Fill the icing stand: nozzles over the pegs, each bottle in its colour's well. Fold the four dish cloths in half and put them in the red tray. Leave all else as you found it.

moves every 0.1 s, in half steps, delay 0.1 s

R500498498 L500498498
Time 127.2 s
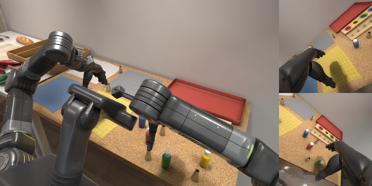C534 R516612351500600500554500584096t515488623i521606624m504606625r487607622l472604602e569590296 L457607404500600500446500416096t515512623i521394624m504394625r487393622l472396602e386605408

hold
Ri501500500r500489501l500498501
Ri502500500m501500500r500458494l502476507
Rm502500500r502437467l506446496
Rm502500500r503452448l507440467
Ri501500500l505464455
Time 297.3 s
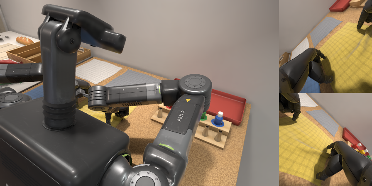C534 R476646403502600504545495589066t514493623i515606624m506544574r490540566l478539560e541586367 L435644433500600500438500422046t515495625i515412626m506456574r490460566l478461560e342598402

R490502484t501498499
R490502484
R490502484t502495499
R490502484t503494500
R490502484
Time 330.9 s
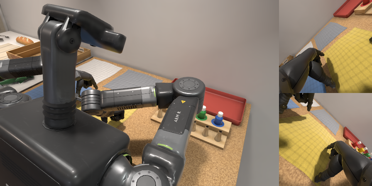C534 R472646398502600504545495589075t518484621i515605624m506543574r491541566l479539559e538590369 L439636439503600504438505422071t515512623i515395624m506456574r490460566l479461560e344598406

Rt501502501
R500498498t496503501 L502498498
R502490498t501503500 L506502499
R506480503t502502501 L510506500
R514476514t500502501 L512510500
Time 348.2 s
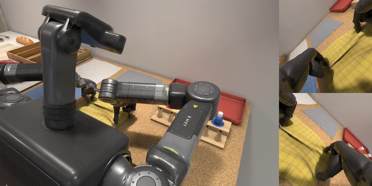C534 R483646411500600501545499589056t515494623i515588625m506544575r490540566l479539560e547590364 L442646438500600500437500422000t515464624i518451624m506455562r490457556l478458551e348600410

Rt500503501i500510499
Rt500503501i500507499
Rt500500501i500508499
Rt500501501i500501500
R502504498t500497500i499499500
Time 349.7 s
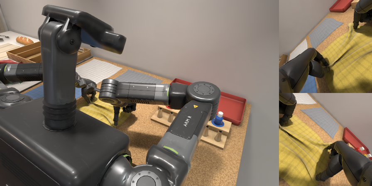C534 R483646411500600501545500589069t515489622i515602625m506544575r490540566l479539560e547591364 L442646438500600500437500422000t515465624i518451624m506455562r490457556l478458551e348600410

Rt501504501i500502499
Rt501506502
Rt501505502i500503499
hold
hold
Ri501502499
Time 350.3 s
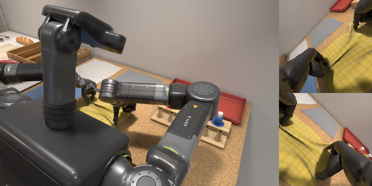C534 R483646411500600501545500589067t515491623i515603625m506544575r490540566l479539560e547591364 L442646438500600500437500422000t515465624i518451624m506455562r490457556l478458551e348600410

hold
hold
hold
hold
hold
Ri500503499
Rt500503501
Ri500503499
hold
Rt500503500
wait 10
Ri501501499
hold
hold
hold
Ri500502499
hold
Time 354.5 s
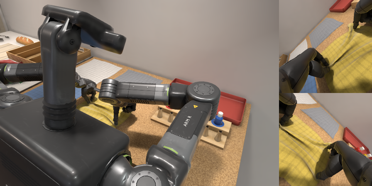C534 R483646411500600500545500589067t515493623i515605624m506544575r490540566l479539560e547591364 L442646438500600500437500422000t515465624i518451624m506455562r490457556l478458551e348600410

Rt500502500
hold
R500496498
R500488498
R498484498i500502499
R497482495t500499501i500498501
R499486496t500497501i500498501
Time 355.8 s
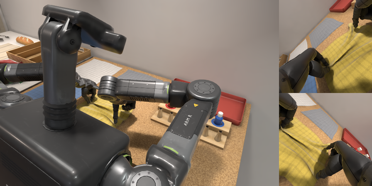C534 R482643411500600500545500589061t515495624i515599625m506544575r490540566l479539560e547589364 L442646438500600500437500422000t515465624i518451624m506455562r490457556l478458551e348600410

Rt500510500i500488500
R500498498t500512500i500487500
Rt500505500i500496500m500500499
Rt501513499i501488499m500500497r500500498l500500498
Rt500501500i500497500m500499500r500501500l501500500
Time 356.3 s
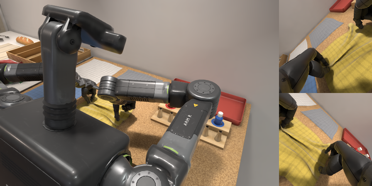C534 R482643411500600500545500589034t515513625i515580625m506544574r490540566l479539560e547589364 L442646438500600500437500422000t515465624i518451624m506455562r490457556l478458551e348600410

Rt499502500m500500501r500500501
Rr500500501l500500501
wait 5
R498498498
hold
hold
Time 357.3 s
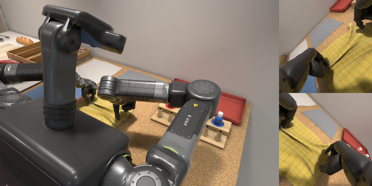C534 R482643411500600500545500589028t515517624i515577625m506544574r490540566l479539560e547589364 L442646438500600500437500422000t515465624i518451624m506455562r490457556l478458551e348600410

R501500496
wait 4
R500498498
hold
hold
R500502498
R500506498
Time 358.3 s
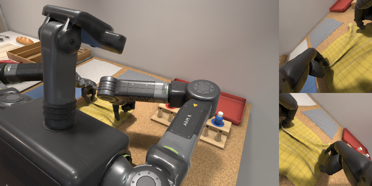C534 R482643410500600500545500589028t515517624i515577625m506544574r490540566l479539560e547589365 L442646438500600500437500422000t515465624i518451624m506455562r490457556l478458551e348600410

R500508498
R500508498
R500508498
R500506498
R500504498t501500500
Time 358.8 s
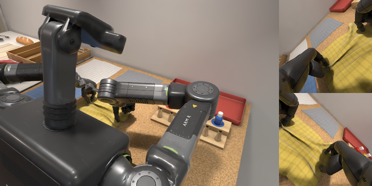C534 R482646410500600500545500589028t514517624i515577625m506544574r490540566l479539560e547591365 L442646438500600500437500422000t515465624i518451624m506455562r490457556l478458551e348600410

hold
hold
Rt501505500i500495500
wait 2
Rt501505500i500495500
Rt501505500i500495500
Ri500495500
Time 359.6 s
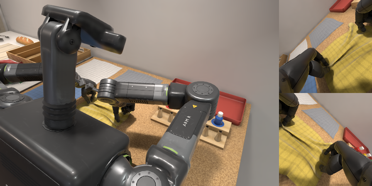C534 R482646410500600500545500589025t514518624i515573626m506544574r490540566l479539560e547591365 L442646438500600500437500422000t515465624i518451624m506455562r490457556l478458551e348600410

Rt501501500i500494500
Ri500494500
Ri500492500
Rt501503500i500496499
Rt502515498i502485496m500500499r500500499l500500499
Rt503527494i504474491m500500497r500500497l501500497
Rt504534489i505471488
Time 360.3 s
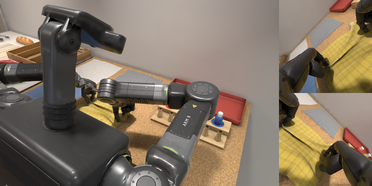C534 R481646410500600500545500590016t514521624i516560624m506544574r490540565l478539559e547591365 L442646438500600500437500422000t515464624i518451624m506455562r490457556l478458551e348600410

Rt503527490m500500497r500500497l501501497
Rt502520492i503485493m500500497r500500497
Rt502520492m500500497r500500497l500500498
Rt502522491i503483492m500500497r500500497l500500498
Rt502523491i503482492m500500497r500500497l500500498
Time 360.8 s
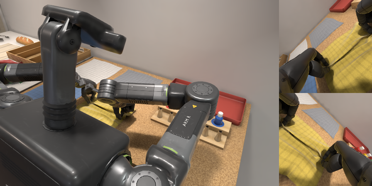C534 R482646410500600500545500589000t516535622i517550621m507544569r490540561l479540555e547591365 L442646438500600500437500422000t515465624i518451624m506455562r490457556l478458551e348600410

Rt503524490i504481491m500500497l500501498
Rt502525490i503480490m500500497r500501498l500501498
Rt503527489i504479489m500500497l500501498
Rm500501498
Rt503528488m500501498r499501499l500501499
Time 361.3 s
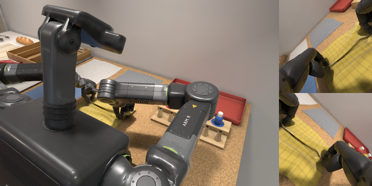C534 R482646410500600501545500589000t516534623i518548622m507544564r491541557l478541552e547591365 L442646438500600500437500422000t515465624i518451624m506455562r490457556l478458551e348600410

Ri505478488
Rt503529488r500501499
Rr500502499
hold
Rt503530487i505477488
hold
Rt503531487i505477487
Ri505477487
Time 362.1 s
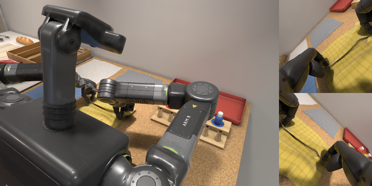C534 R482646410500600501545499589000t516533624i517547623m507545562r490543556l478542551e547591365 L442646438500600500437500422000t515465624i518451624m506455562r490457556l478458551e348600410

Rt503528489i504481490m500499502r500499501l501499501
Rt501517495i501494497m500499506r500499502l501498503 L502500498
Rt500504499i499509501m500497508r500497506l501497505 L502498498
Rt500504500i499509502m500499508r500498505l500499505 L502496498
Rt500497500i498515502m499500506r500499504l500499503 L500494498
Rt499500500i498510502l500500502 L500492498
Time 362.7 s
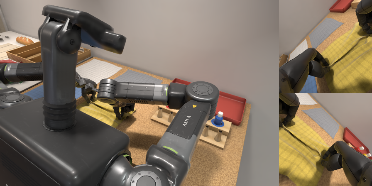C534 R481646410500600500545500589000t515534624i517555625m507543572r490540562l479539556e547591365 L442645438500600500437500422000t515464624i518451624m506455562r490457556l478458551e348600410

Rt499494500i498509500r500500502l500500502 L501490496i505525486
Rt499497500i499504500r500500502 L503488496
Rt499490500i499510500r500500502l500500502 L503488496
Rt499493500i499506500r500500502 L500488498t504468486
Rt499486500i499512500 L500488498
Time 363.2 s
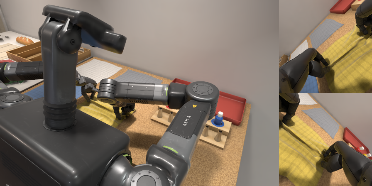C534 R482646410500600500545500589008t515531623i515565625m506543574r490540565l478539559e547591365 L442643438500600500437500422000t515464624i517451624m506455562r490457556l478458551e348600410

Rt499488501i499509501l501500500 L501486496
Rt500484501i500513500 L501486496i505526485
Rt500487501 L501486496
Rt500485500i500512500 L500488498
Rt500485500i500503500 L500488498t504468485
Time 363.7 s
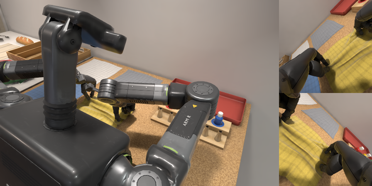C534 R482646411500600501545500589027t515520623i515580625m506543574r490540566l479539559e547591365 L442640437500600500437500422000t515464624i517451624m506455562r490457556l478458551e348600410

Rt500484500i500499501 L501488496
Rt500489500i500500501 L501490496
Rt500498500 L501490496
Rt500504501i500497500 L500492498
Ri500498500 L502492498
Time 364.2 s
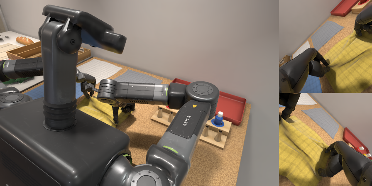C534 R482646410500600501545499589041t515507624i515583626m506543574r490540566l479539559e547591365 L442638437500600500437500422000t515464624i517451624m506455562r490457556l478458551e348599410

Ri500499500 L502492498
Rt500502500i500502500
hold
hold
Rt500503500
Rt501503500i501502499
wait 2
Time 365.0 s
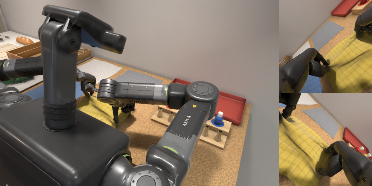C534 R482646410500600500545500589040t515508624i515583625m506543574r490540566l479539559e547591365 L442637437500600500437500422000t515464624i517451624m506455562r490457556l478458551e349599411

Rt501504500i500502500
hold
Rt501504501
hold
Rt501504501i499501501 L500502498
Rt500502500i499499501 L500506498
Rt501505500i500493500m501500499r500500499 L500512498
Rt501511499i501487499m501500497r500500497l500500498 L500514498
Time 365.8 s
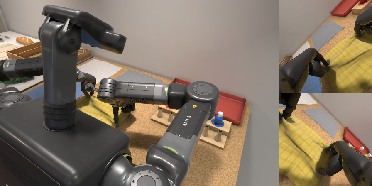C534 R482646410499600500545500589041t515508625i515585626m506543574r490540566l479539559e547591365 L442638437500600500437500422000t515464624i517451624m506455562r490457556l478458551e348599410

Rt502520498i502480498 L501516496
R502502498i501483498m500500497r500500497l501500497 L503514496
R502498498t501515499i500491499m500500497r500500497 L503512496
R504492501m500500497r500500497l501501498 L502510498
R502486498t500504500i500500501m500500497r500500497l500500498 L500506498
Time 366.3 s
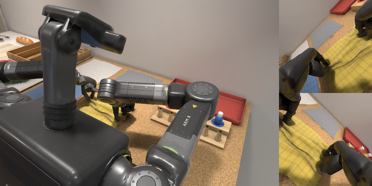C534 R482646410500600500545500589017t516522624i516565624m507543570r490540562l479539556e547591365 L442642437500600500437500422000t515464624i517451624m506455562r490457556l478458551e348600410

R500482498m500500497l500500498
Rm500501498r499501499l500501499
Rt499493501i499510501m500500506r500500505l500500504
Rt499487501i499515501m500499507r500500505l500500504
Rt499496500i499506500m499500506
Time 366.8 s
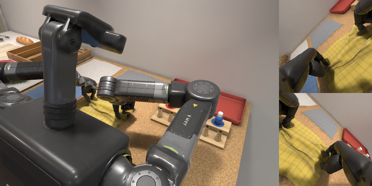C534 R482643410500600500545500589016t515525624i516567625m507544568r490540561l479540555e547590365 L442643437500600500437500422000t515464624i517451624m506455562r490457556l478458551e348600410

Rr500500502l500500502
R501498496t500503500i500497500r500500502
Rm500500501
hold
hold
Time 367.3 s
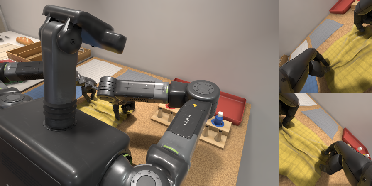C534 R482644410500600500545500589023t515520624i515574625m506543574r490540566l479540559e547590365 L442643437500600500437500422000t515464624i517451624m506455562r490457556l478458551e348600410

R500500498
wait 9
R500500498
R500504498
R501508496
R501508496
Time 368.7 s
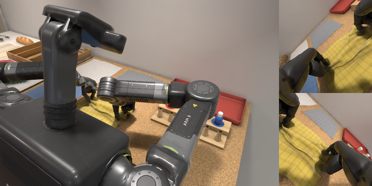C534 R482644410500600500545500589023t515520624i515574625m506543574r490540566l479540559e547590365 L442643437500600500437500422000t515464624i517451624m506455562r490457556l478458551e348600410

R500506498
R500504498
R500504498
hold
Rt501500500
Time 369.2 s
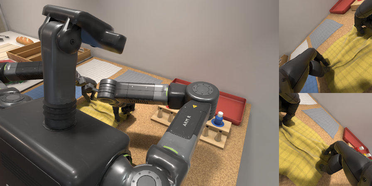C534 R482646410500600500545500589023t514520624i515574625m506543574r490540566l479540559e547591365 L442643437500600500437500422000t515464624i517451624m506455562r490457556l478458551e348600410

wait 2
Rt501504500i500495500
Rt501505500
Ri500495500
Rt501506500i500494500
Rt501501500i500493500
Ri500492500
Rt501506499i501493498
Rt502519496i503481495m500500498r500500498l500500499
Rt503530491i505471489m500500497r500500497l500500497
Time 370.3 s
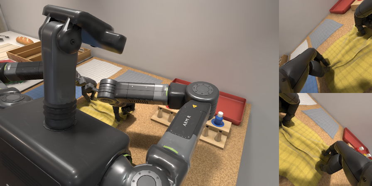C534 R482646410500600501545499589019t514521624i515567625m506543574r490540566l479540559e547591365 L442643437500600500437500422000t515464624i517451624m506455562r490457556l478458551e348600410

Rt504533489i504474489m500500497l501500497
Rm500500497r500500497
Rt502520492i502484492m500500497r500500497l501501498
Rt502520492i502483492m500500497l500500498
Rt502521491i503482491m500500497r500500497l500500498
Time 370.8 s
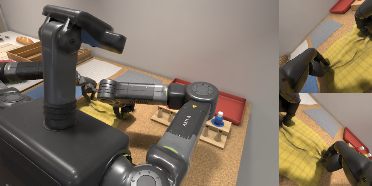C534 R482646410500600500545500589000t516537621i518552622m506543569r490540561l479540556e547591365 L442643437500600500437500422000t515464624i517451624m506455562r490457556l478458551e348600410

Rt503522491i504480491m500500497l500500498
Rm500500497r500501497l500501498
Rt503523490i504479490m500500497l500501498
Rt503525490i504478489m500501498
Rt503525489m500501498r499501499l500501499
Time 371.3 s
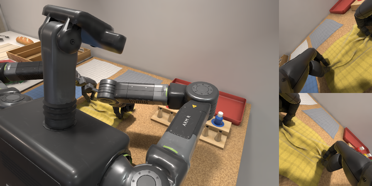C534 R481646410500600501545499589000t516537622i517551623m506544564r491541557l478541552e547591365 L442643437500600500437500422000t515464624i517451624m506455562r490457556l478458551e348600410

Rt503526489i504478488
R503494496t503527488i504477488m500501499r499501499 L500492498
R505484497r500502499e500484498 L500484498
R505476497 L500478498
R503472496t503528488i505476487 L498476498
R503470496 L498476498
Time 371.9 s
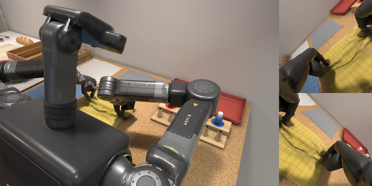C534 R482643410500600500545500589000t515537623i517551624m506545562r490543556l478542551e547589364 L442640437500600500437500422000t515464624i517451624m506455562r490457556l478458551e348600410

R502468498 L498476498
R502468498t504528487i505475486 L498476498
R502470498i505474486 L498476498
R502470498t504529487 L500476498
R503472496 L500478498
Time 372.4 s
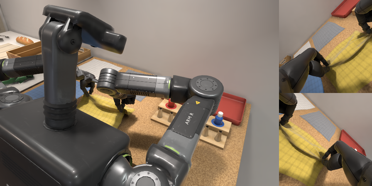C534 R482636410500600500545500589000t514538624i517550624m506545562r490543556l478542551e547585364 L442635437500600500437500422000t515464624i517451624m506455562r490457556l478458551e348599410

R501482496i505475486 L500484498
hold
R500498498t507529487i505474486
hold
Rt510528487
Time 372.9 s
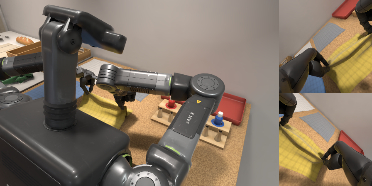C534 R483632410500600500545500589000t508541623i518547624m506545562r490543556l478542551e547583363 L442632437500600500437500422000t515464624i518451624m506455562r490457556l478458551e349599411

Rt511527487i505476486
Ri504479487
Rt509513494i502492495
hold
hold
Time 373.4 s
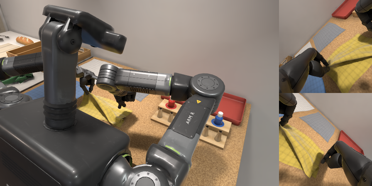C534 R483633410500600500545500589000t509554617i520533617m506546562r490543556l478542551e547583363 L442632437500600500437500422000t515464624i518451624m506455562r490457556l478458551e349599411

Rt509513494i502491494
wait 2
Rt508509495i502494496m500500499r500501499l500501499
Rt507502500i500501501m500501498r500501498l500501498
Rt506493503i499510505m500501498 L499504496
Rt505488505i498515506m500500499l500500499 L497510493
Ri499513505m500498502r500499502l501499502 L495518491
Rm500498505r500498504l501498503 L496520489
Ri500511504m500498505r500498504l501498504 L496520489
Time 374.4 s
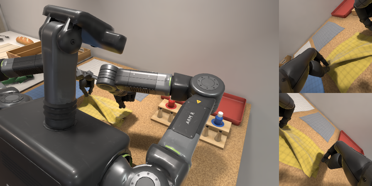C534 R483633410500600500545500589000t509549620i519539620m506545562r490543555l478542551e547583363 L441636436500600500437500422000t515464624i518451624m506455562r490457556l478458551e348599410

Rt504492503i500510504m500499504r500499503 L497516491
Rr500500502 L499510494
Ri501509504l500500501
Rm500500501r500500501
Rt503490504i500512505m500500507r500498507l500499506
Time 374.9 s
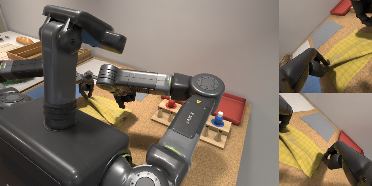C534 R483633410500600500545500589000t509547620i520543621m506544567r490542560l478540554e547583363 L440639435500600500437500422000t515464624i518451624m506455562r490457556l478458551e346599408

Rt503493503i500510504
Rt502495502i501505502m500500505r500500502l500500502
Rt501489503i500515503m500501510r500500501l501500501
Rt501472504i500534504m499509531
Rt502459501i503540501m499538546
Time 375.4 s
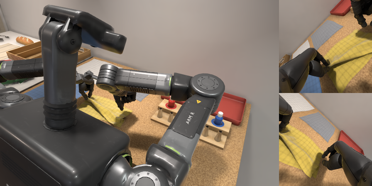C534 R483633410500600500545500589000t511537624i521555626m506543577r490540565l479540559e547583363 L440639435500600500437500422000t515464624i518451624m506455562r490457556l478458551e346599408

Rt502461497i504533497m500553539
Rt502474495m501545517
Rt501487497i502514496m501525503
Rm501513499
Ri500506498
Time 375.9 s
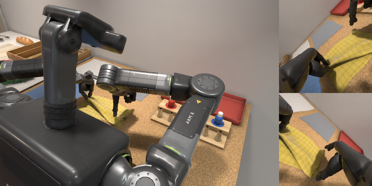C534 R483633410500600500545500589096t514489623i524600626m506599626r490540566l479539560e547583363 L440639435500600500437500422000t515464624i518451624m506455562r490457556l478458551e346599408

Rt501501501 Lt503472487i504522488
Rt501501500 Lt502479493i502511495m500502506r499500500
Lt500504501i501483504m499500529r500501502l500500501
Ri500501500 Lt500530503i502461504m498476554r500502506l501502502
Lt501542501i505447499m500441552r500501505l501502505
